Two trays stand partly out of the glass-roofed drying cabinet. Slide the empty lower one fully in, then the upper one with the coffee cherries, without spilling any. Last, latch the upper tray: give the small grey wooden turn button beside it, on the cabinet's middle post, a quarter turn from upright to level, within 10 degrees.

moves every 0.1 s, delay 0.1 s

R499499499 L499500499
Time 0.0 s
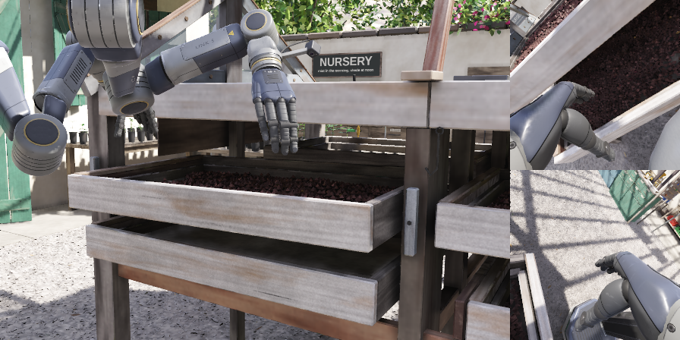C508 R514524502504600506518506402096t515488623i521606624m504606625r487607622l472604602e434499534 L428524575505600501446503416096t515512623i521394624m504394625r487393622l472396602e400526499

R499502499 L499502499
R499509500e500509500 L499509500e500509501
R499518500e500518500 L499517500e500517501
R499523500e500522499 L499523500e498522500
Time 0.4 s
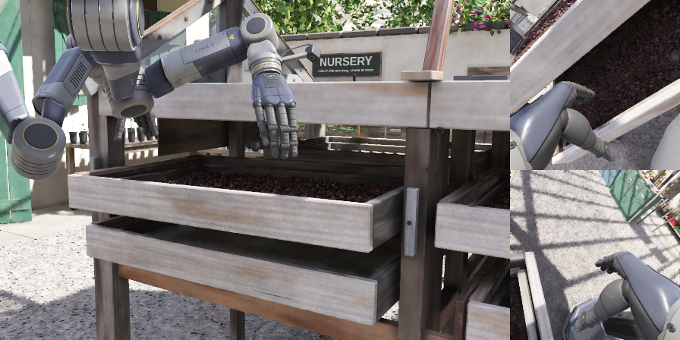C508 R514528502504600506518506402096t515488623i521606624m504606625r487607622l472604602e433504534 L428528575505600501446503416096t515512623i521394624m504394625r487393622l472396602e399530499

R499521499e500521499 L499522499e498521500
R499519499e500520500 L499520499e499520500
R499517499e501518501 L499517499e502518501
R499512499e502515502 L499512499e507514501
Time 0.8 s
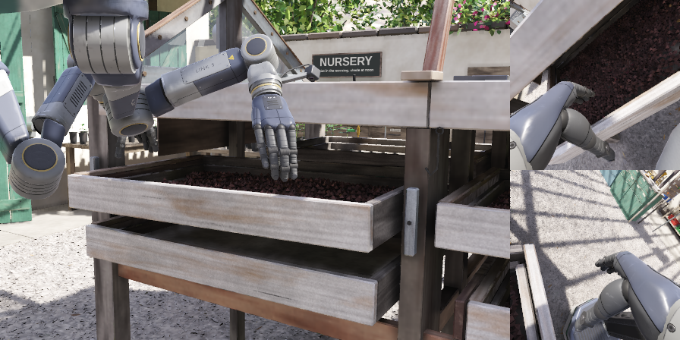C508 R514537502504600506518505402096t515488623i521606624m504606625r487607622l472604602e433511534 L428537575505600501446503416096t515512623i521394624m504394625r487393622l472396602e398537498

hold
hold
hold
hold
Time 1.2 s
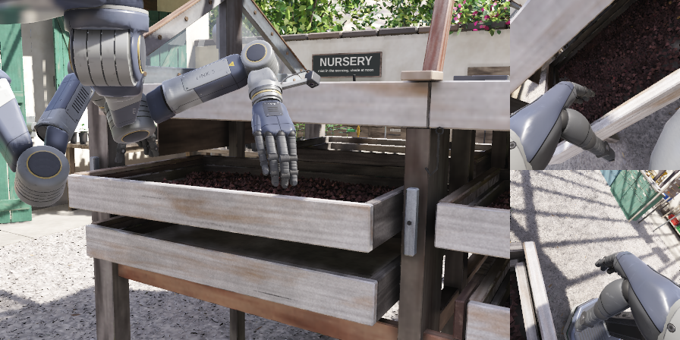C508 R514539502504600506518505402096t515488623i521606624m504606625r487607622l472604602e434514534 L428539575505600501446503416096t515512623i521394624m504394625r487393622l472396602e400541499

hold
L501499499502502498500
L502498499505504497500
L503497498508507495500
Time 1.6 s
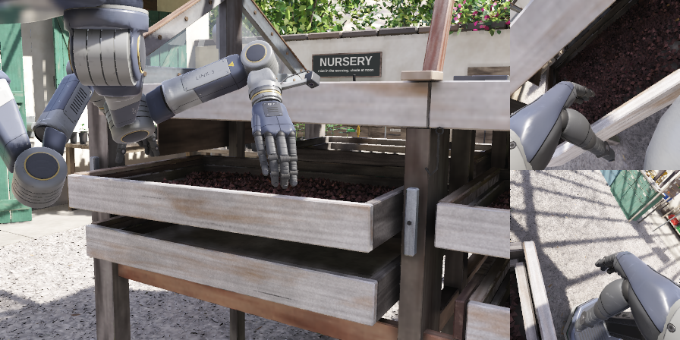C508 R514539502504600506518505402096t515488623i521606624m504606625r487607622l472604602e434514534 L429539575507600504444507418096t515512623i521394624m504394625r487393622l472396602e398542498

L505497497511509493500
L505497497512510493500
R499499500 L505496497512511492500
L506497498512511492500
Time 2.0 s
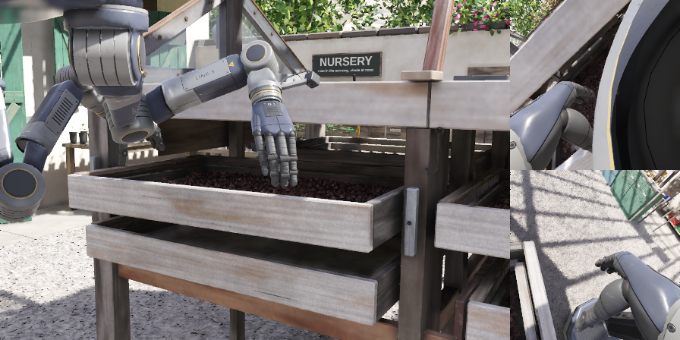C508 R514539502504600506518505402096t515488623i521606624m504606625r487607622l472604602e434514534 L432537575517597518435525428096t515512623i521394624m504394625r487393622l472396602e388548498

L506497498513510492500e453523518
L506497498513510492500e441524534
L505496498512511492500e434519547
L505496498512511492500
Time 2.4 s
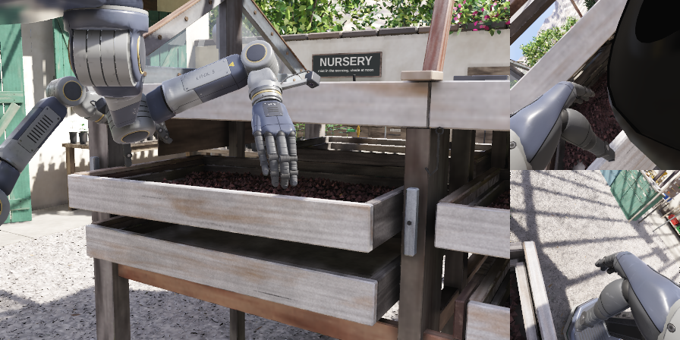C508 R514539502504600506518506402096t515488623i521606624m504606625r487607622l472604602e434514534 L436535574534588534428547449096t515512623i521394624m504394625r487393622l472396602e359560512

L506498497512511492500e436500547
L507501494512511492500e441492539
L507507489512511493500e445486531
L507516478510512494500
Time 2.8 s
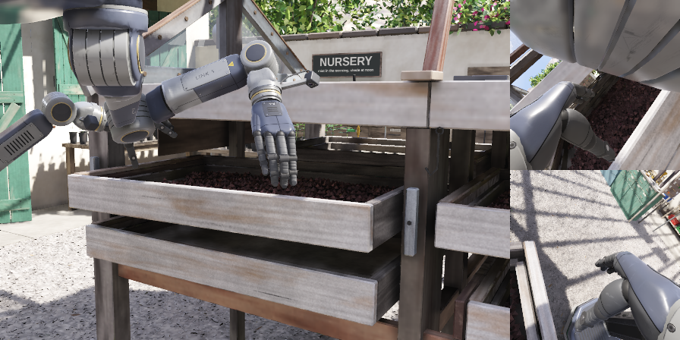C508 R514539502504600506518505402096t515488623i521606624m504606625r487607622l472604602e434514534 L440536572550576542427563472096t515512623i521394624m504394625r487393622l472396602e332557529

L507524468507511496500
L505530462502509498500
L504533459498506500500
L504534459496503502500
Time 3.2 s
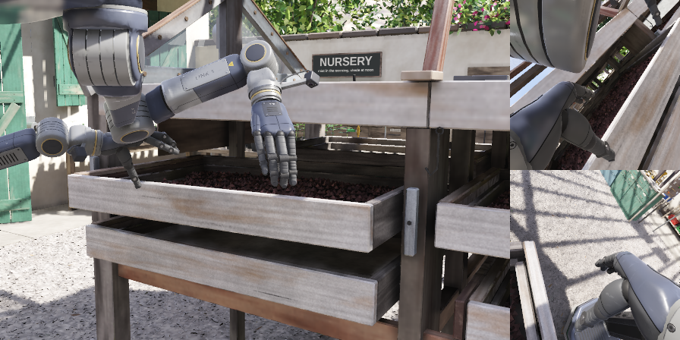C508 R514539502504600506518505402096t515488623i521606624m504606625r487607622l472604602e434514534 L442548557557572538427566484096t515512623i521394624m504394625r487393622l472396602e319552530

L504535461495502503500
L503539465494500503500e500501493
L504543470494497503500e504503493
L505546478494493502500e510505492
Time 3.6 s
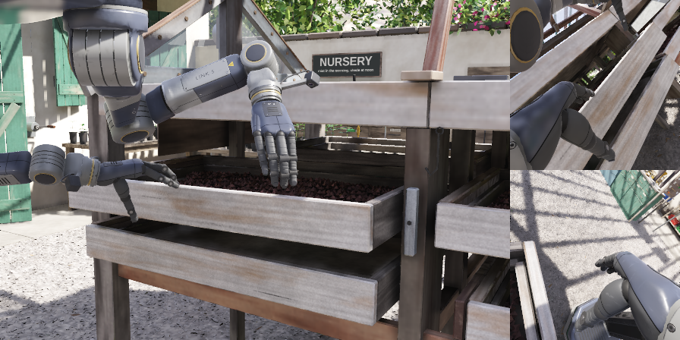C508 R514539502504600506518505402096t515488623i521606624m504606625r487607622l472604602e434514534 L444566542554578533424562478096t515512623i521394624m504394625r487393622l472396602e319552526

L507548486494489501500e515507493
L508548495495486500500e520509495
L508547504496484499500
L508544511497483498500
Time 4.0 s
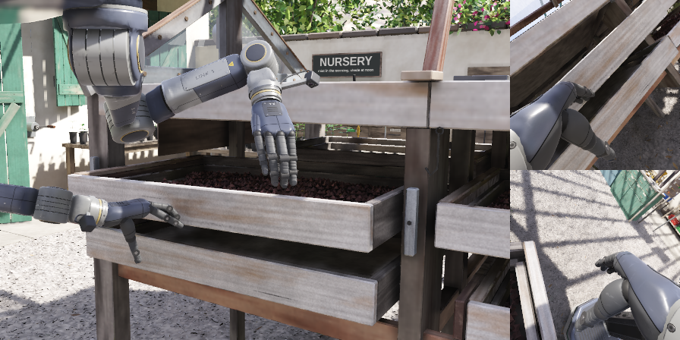C508 R514539502504600506518505402096t515488623i521606624m504606625r487607622l472604602e434514534 L448588540547580537431559459096t515512623i521394624m504394625r487393622l472396602e328556523

L508541515498483498500
L508539516498482498500
L508538517498482498500
L509534519498485499500
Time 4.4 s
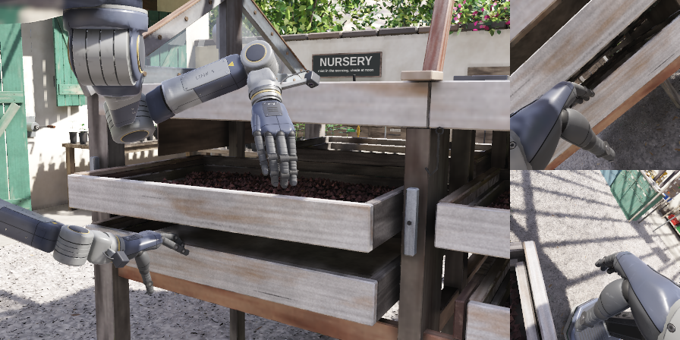C508 R514539502504600506518505402096t515488623i521606624m504606625r487607622l472604602e434514534 L451606548538580546447560440096t515512623i521394624m504394625r487393622l472396602e342560523

L511529521498488499500
L512517522499492499500
L513505522
L515501524
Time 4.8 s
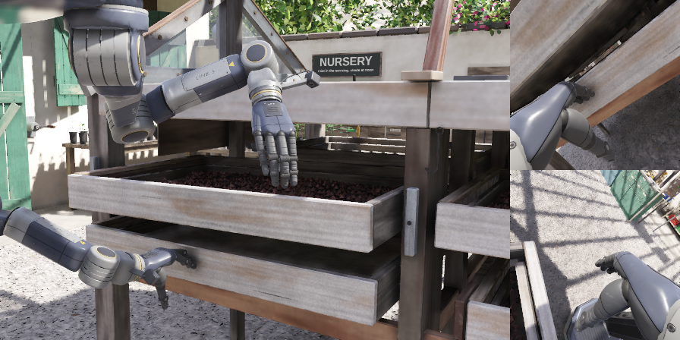C508 R514539502504600506518506402096t515488623i521606624m504606625r487607622l472604602e434514534 L456613557534580550455560434096t515512623i521397625m504397626r487395622l472396602e354561522

L520501531500500500500
L523502537501500500500i501495498m500495499r501496499
L524503539i501494498m501494499r501495499
R501501501 L524502539500500500500i501493498m501493499r501494498
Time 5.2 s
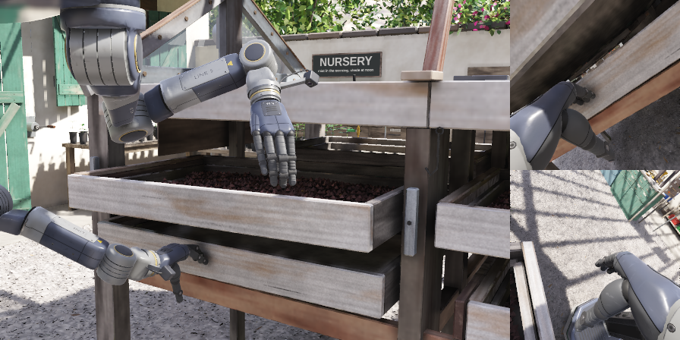C508 R514539502504600506518506402096t515488623i521606624m504606625r487607622l472604602e434514534 L464614569535578552456563436096t515512623i521399626m504398626r487397622l472396602e362560523

L524502538500500500500i501492497m500492499
L522501534500500500500i501492497m500492499r500494498
L519501530m500492499r500494498
L515500524499500500500i501492497m500492499r500494499
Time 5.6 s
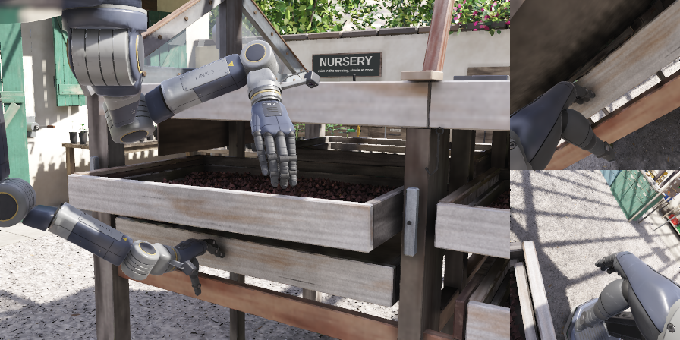C508 R514539502504600506518506402096t515488623i521606624m504606625r487607622l472604602e434514534 L472614582536576554457565437096t515512623i521397625m504396625r488395622l472396602e371558526

L512499519i501492497m500492499r500494499
L510499516
R499499500 L509498515
L506498510
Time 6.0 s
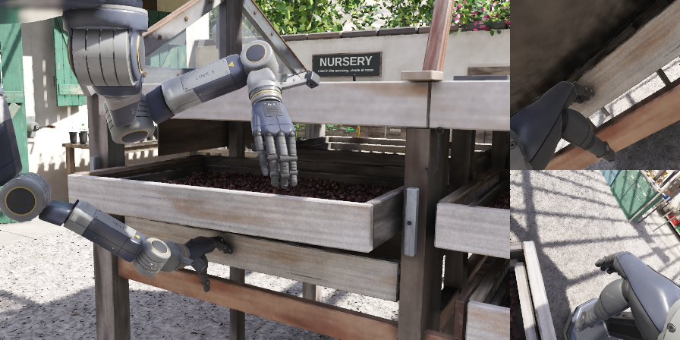C508 R514539501504600506518506402096t515488623i521606624m504606625r487607622l472604602e434514534 L476615588536576554457565437096t515512623i521395624m504395625r488394622l472396602e379556530

L506499510m500492499
hold
Lm500491499r500494498
L505499508i500492497m500490499
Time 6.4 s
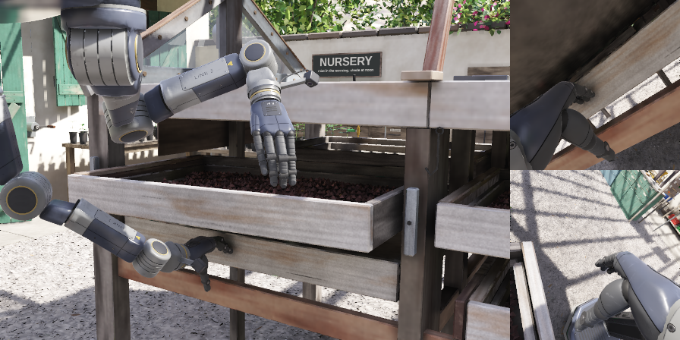C508 R514539501504600507518506402096t515488623i521606624m504606625r487607622l472604602e434514534 L476614588536575555458566438096t515512623i521396625m504396626r488395622l472396602e379556530

R502501500503499499500 L501497500498500501500r500493497
R503502499506497497500 L495494490498499501500i500491496m499489498
R504503497509495495500 L487491473499498500500m499490498
R504503494512493494500 L479490458501497500500i500502501m500497499r500503501
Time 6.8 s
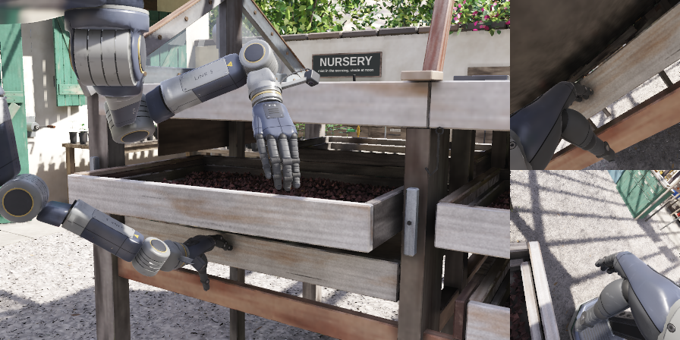C508 R516540502508599515523513404096t515488623i521606624m504606625r487607622l472604602e433514534 L474613583535576555459565436096t515512623i521390622m504386624r488388620l472396602e374558527

R504503492514493493500 L475488452502497499500i500504502m500506501r500505502
R505504492514493493500 L474488451502497499500m500508501
R507505494514492493500 L475489451502496499500m500506501
R507505495514492493500e508494503 L476488452502496499500
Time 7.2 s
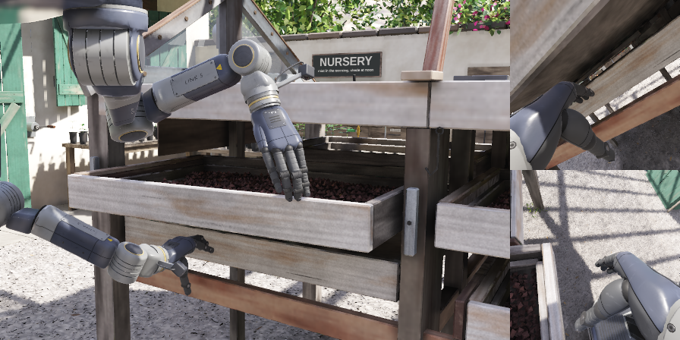C508 R519542500514592537536530412096t515488623i521606624m504606625r487607622l472604602e434514534 L463607562534573559464568436096t515512623i521394624m504393625r488393621l472396602e363560522

R507505495514493493500 L477485453501497500500
R507505495514493492500 L479481455501499500500
R507504495514492492500 L486471461500502500500
R507504495514492493500 L493460467499504501500
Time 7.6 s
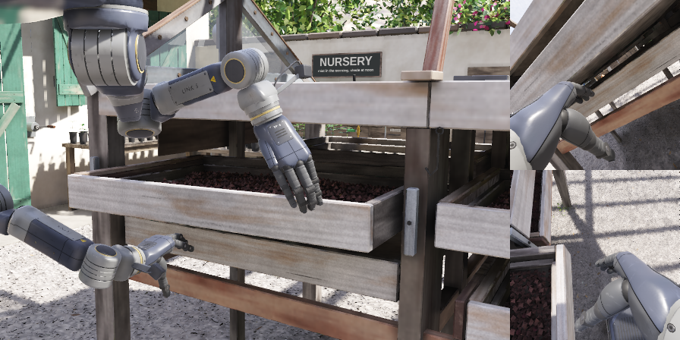C508 R523544499518579558550544425096t515488623i521606624m504606625r487607622l472604602e441512536 L455598543533572560465569436096t515512623i521394624m504393625r488393621l472396602e357561522

R507505495514492493500 L500452476498507502500
R508506495514493493500 L506452485497509502500
R509506495515493492500 L510461497498508501500
R510506496514493491500 L511474506499505501500
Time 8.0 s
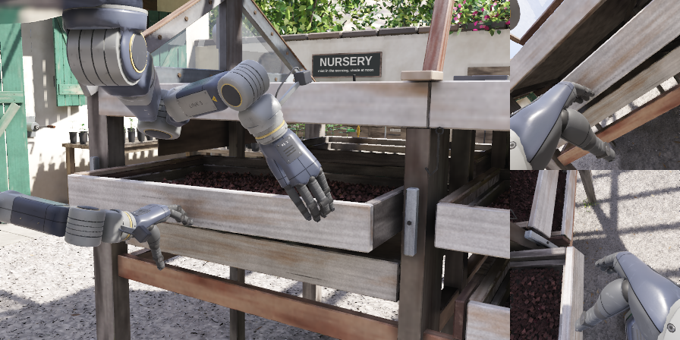C508 R527546498517562576563553443096t515488623i521606624m504606625r487607622l472604602e455513534 L458579536538576553456566438096t515512623i521394624m504393625r488393621l472396602e353561523

R512507497513494490500 L511487512
R515509498513495489500e527504490 L510496514
R518510499511496487500 L511500518
R521511501510498486500 L514501524
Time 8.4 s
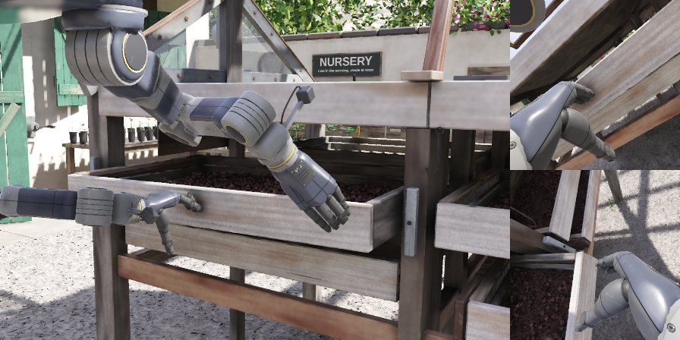C508 R533549497519543588576550459096t515488623i521606624m504606625r487607622l472604602e466516530 L462575540539575553455566440096t515512623i521396625m503398626r487397622l472396602e355561522

R524513504508501485500 L518503531500500500500m501495499
R527514506506503485500 L521503535i501496499m501494499r501494499
R528515507505504485500 L522503536499500500500m501493499r501493498e513499496
R529515508504505485500 L521503536499500500500i501495498m501492499r501492498e514499496
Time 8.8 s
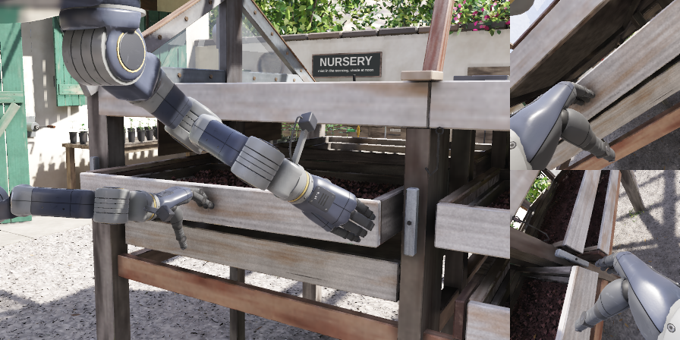C508 R545555499529527592585536462096t515488623i521606624m504606625r487607622l472604602e469519527 L469575552540574555456568441096t515512623i521397625m504398626r487398623l472396602e359560522

R528514507503507485500 L520503534499500500500i501494498m501491499r501491498
R527514507502508485500 L520503533499500500500m501491499r501491498
R527514508502507485500e505504495 L518502530i500494498m501490498r500490497
R528514509502507485500 L515502527499501500500
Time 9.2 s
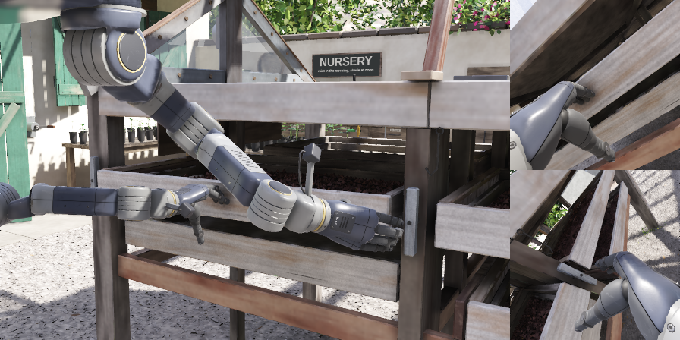C508 R558560502543514589587518455096t515488623i521606624m504606625r487607622l472604602e471521525 L477576564540573555457568441096t515512623i521394624m504396625r488395622l472396602e366560522

R527513508502507486500 L512501522m501491498r500491497
R524512506502506487500 L510500518m501491499r500491497
R518509505502504490500 L508500515m500491499
R511506504501503493500 L508500514i500498499
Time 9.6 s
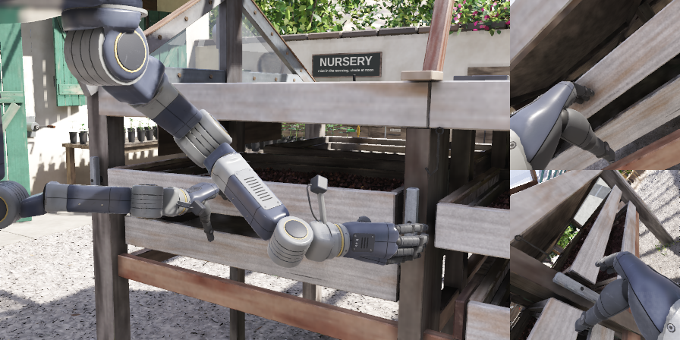C508 R569565505552502585585503448096t515488623i521606624m504606625r487607622l472604602e475525520 L481576571540573555457568441096t515512623i521392624m504394625r488394622l472396602e369559522

R505502502 L505499511
L503500508i501498499
R500500502 Lm501489498r500489497
R500500502 Lm501488498r500489496
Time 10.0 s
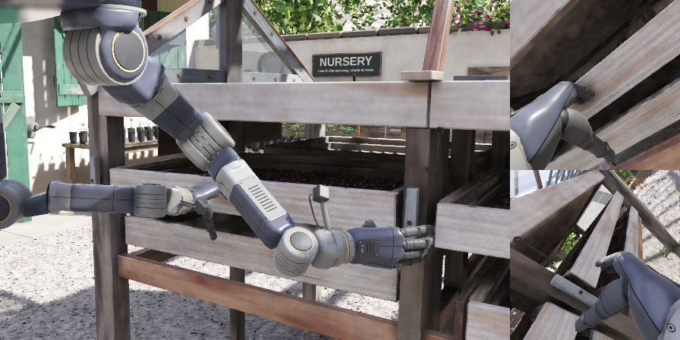C508 R571566505553500585585500447096t515488623i521606624m504606625r487607622l472604602e476526519 L482576572541572556457569442096t515512623i521395624m504397625r487396622l472396602e370559523

Lm501487498r500488496
Li500497499r500487496
R500500502t500505501i500496501m500495500r500495500l500497502 L501501506m501486498
R504500506t500512501i500488501m500488500r500488500l500491505 L498501500m501485498r500486495
R508500511t500512501i500487501m500488500r500488500 L493500492m501486497r500487495
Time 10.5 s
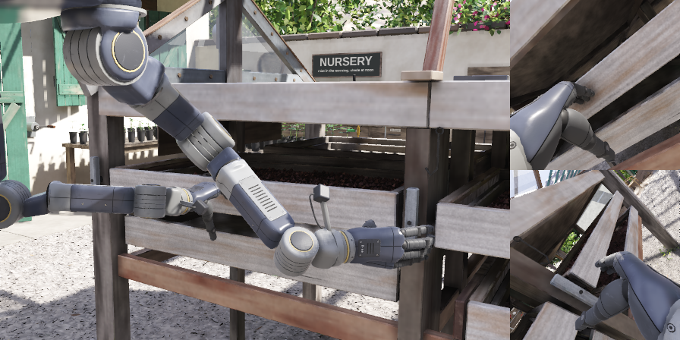C508 R572566506553500585585500447092t515494624i521600626m504601625r488601622l472601604e476525520 L481576571541573555457569441096t515512623i521393624m504393626r488391621l472396602e370559522

R511500515t500513500i500489500m500488500r500488500l501491504 L486499481i500501500
R512499516t500512500i500489500m500488500r500488500l501490503 L479500470i500502501m500496498r500504501
R510497515t500512500i500489500m500488500r500488500l500490502e506494501 L476500465m499508502r500509504
R508497513t500513500i500489500m500488500r500488500l500488501e506494501 L478499468m499511502r500509504
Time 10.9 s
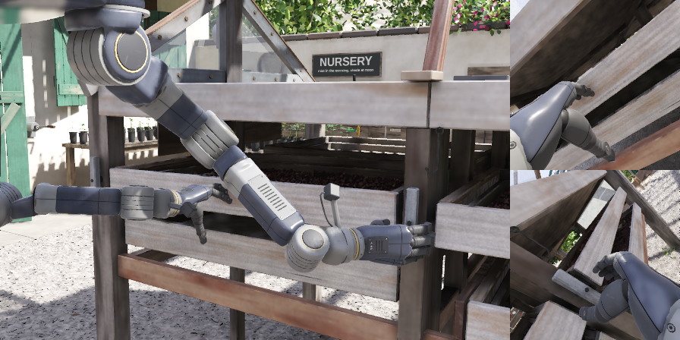C508 R577566513553500585585500447064t515508624i521586626m504587625r488587622l473589609e477524520 L475576562541573554457568441096t515512623i521394624m505383623r488385619l472396602e364560522

R506499510t500511500i500489500m500488500r500488500l500488500 L484500476r500506502
R504500508t500510500i500488500m500488500r500488500l500489500 L490500485m500504501
R503499506t500509500i500487500m500488500r500488500l500489500 L495500493
R502498504t500509500i500487500m500488500r500488500l500488500 L497500498
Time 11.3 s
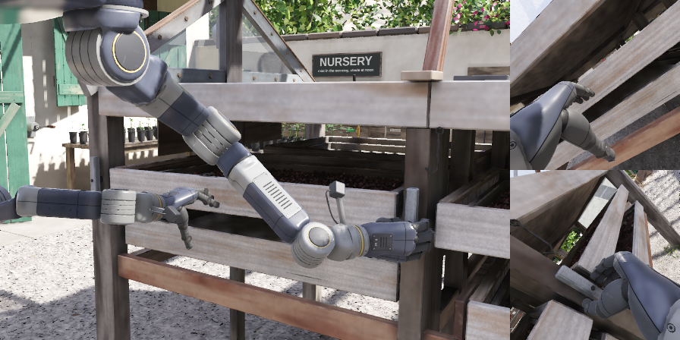C508 R580566517553500585585500447032t515522625i521569626m504570625r488570622l472573609e479522520 L469576552540574554456568441096t515512623i521394624m504393625r488393622l472396602e358561521

R500499502501500501500t500510500i500494500m500493500r500495500l500489500
R499499500502500503500t500509500i500494500m500494500r500494500l500495500
R498499500505500507500t500501500i500498500m500499500r500499500l500497500
R498499500508500512500t501509497i500492498m500496498r500497499l500496500
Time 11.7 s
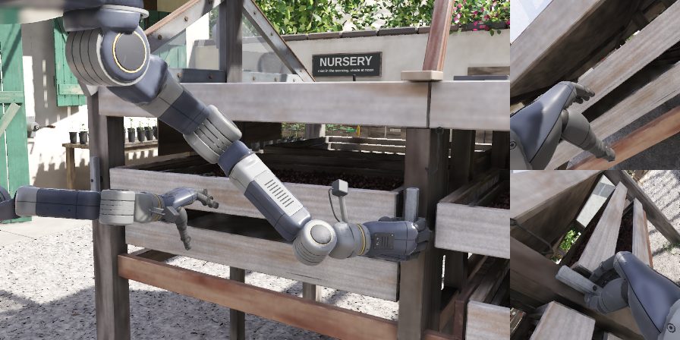C508 R580566517553500585584507447020t515529625i521563626m504563626r487563622l472563609e479521521 L469576552540574554456568441096t515512623i521394624m504393626r488393621l472396602e358561521

R499499501513500519500t502520493i499488496m500494497r500495498e505481508
R499499501517500526500t503523492i499487495m500493497
R498498500520500531500t502522492i499487495e518463505
R498498500523500534500t502523491i500486494m501493497r501496499
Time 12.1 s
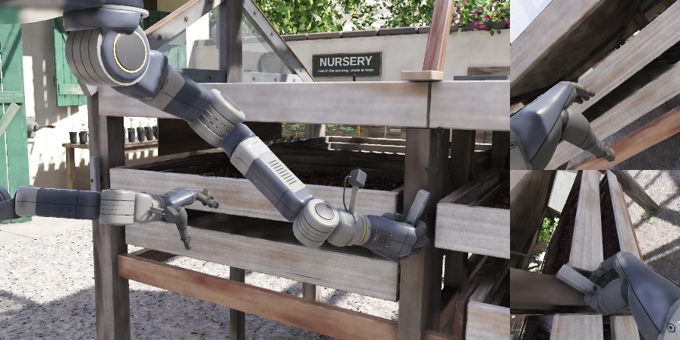C508 R580566518554500584573550454017t515531624i521562626m504562625r487562622l472559609e483509524 L469576552540574554456568441096t515512623i521394624m504393626r488393621l472396602e358561521

R499498500524500536500t502524491i500484494e523465494
R499498500523499536500m500492497l500499500e522474489
R499498500522499534500t502525490e523483484
R499498500521500531500
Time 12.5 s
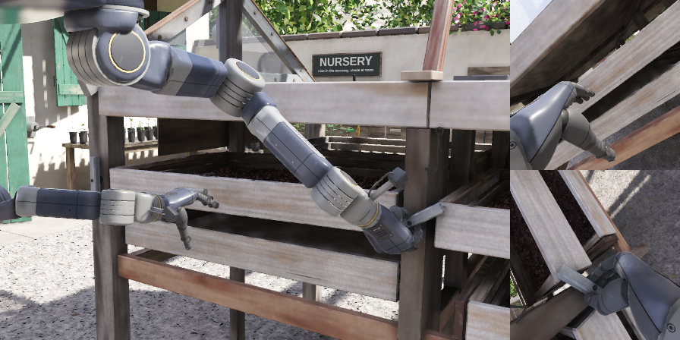C508 R580567518553500584533592479017t515531624i522562625m504562625r488562622l472559609e493497520 L469576552540574554456568441096t515512623i521394624m504393626r488393621l472396602e358561521

R499498499517500526500
R499498499513500520500
R499498499509500513500
R499498499505500507500t502523491m501493497
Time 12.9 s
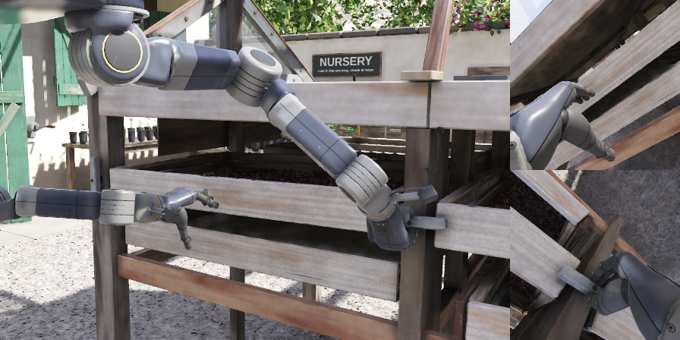C508 R580566518554501584502600498017t515531624i522562626m503562625r488562622l472559609e500493514 L469576552540574554456568441096t515512623i521394624m504393626r488393621l472396602e358561522

hold
R499498499501500500500
hold
hold
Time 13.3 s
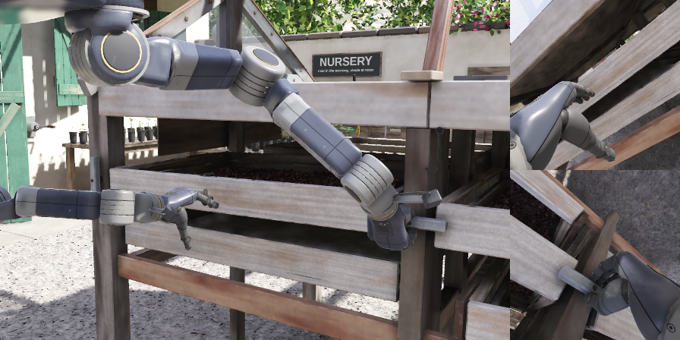C508 R580566518553500585500600500017t515531624i522562625m504562625r488562622l472559609e500493513 L469576552540574554456568441096t515512623i521394624m504393626r488393621l472396602e358561522

hold
hold
L498499499
hold
L498499499
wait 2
R499498498t501517495i499489497m500495498r500497499l501500500
R498498497t500505499i500497499m500498499r500499500l501500500
R496498494t500499500i500501500m500501500r500501500l500501500
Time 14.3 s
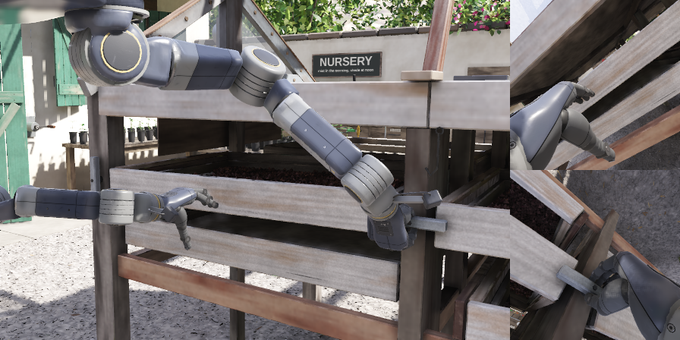C508 R580566518553500585500600500017t515530624i522562626m504563625r488563622l473559609e501493513 L469576552540574554456568441096t515512623i521394624m504393626r488393621l472396602e358561522

R492498489t500498500i500502500m500502500r500502500l499503500
R487498482t500497500i500503500m500503500r500503500l499504500
R483499477t500496500i500504500m500504500r500505500l500506500
R480500473t500488500i500512500m500512500r500513500l500516500e506501492
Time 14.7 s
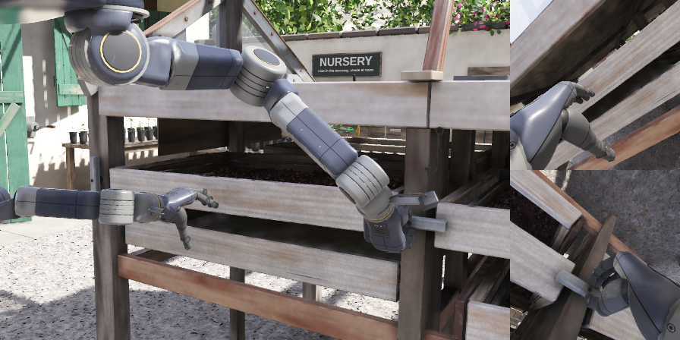C508 R575566510554500584500600500025t515527624i522566626m504566626r487567622l472563609e501493512 L469576552540574554456568441096t515512623i521394624m504393626r488393621l472396602e358561522

R479500471t500481500i499519499m500515500r500519499l500522500
R482499473t500476500i499524499m500520500r500518500l499526498
R485499478t500474500i499526499m500524500r500521500l500521496 L499499500
R489499486t500480499i500521499m500523500r500520500l501514495
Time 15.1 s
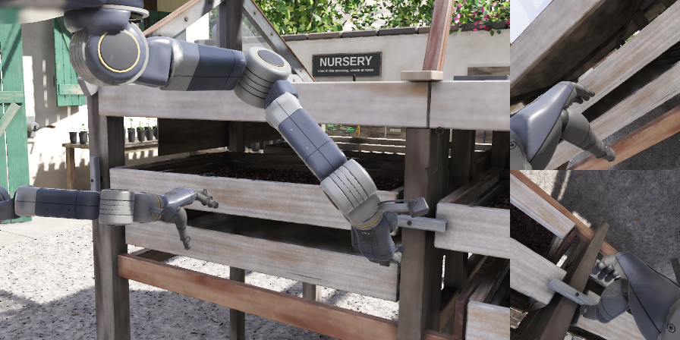C508 R569566500554500584500600500067t515505624i521589626m504585626r487586622l471590609e503494509 L469576552540574554456568441096t515512623i521394624m504393626r488393621l472396602e358561522

R493499492t500487498m500517499l501510495
Ri500504499r500509499l500507496
Rl499507497
Rr500503500
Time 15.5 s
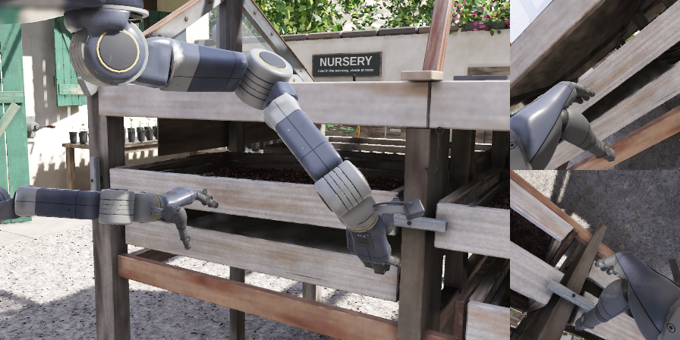C508 R567566497554500584500600500096t515488623i521604625m504606625r487606622l473601604e504495508 L469576552540574554456568441096t515512623i521394624m504393626r488393621l472396602e358561522

hold
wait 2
R498499500
R497498499
hold
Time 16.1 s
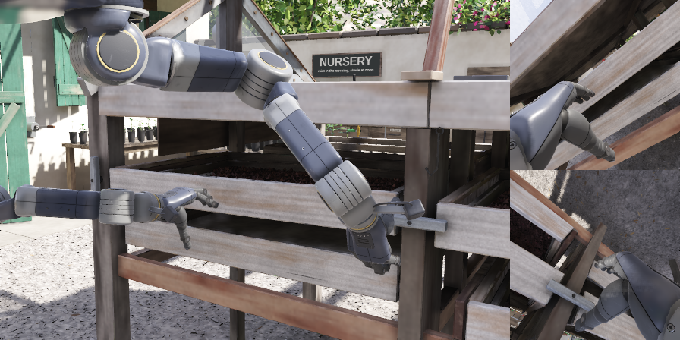C508 R566566497554500584500600500096t515488623i521603625m504606625r487607622l472604602e504495508 L469576552540574554456568441096t515512623i521394624m504393626r488393621l472396602e358561522

hold
R499499500
hold
hold
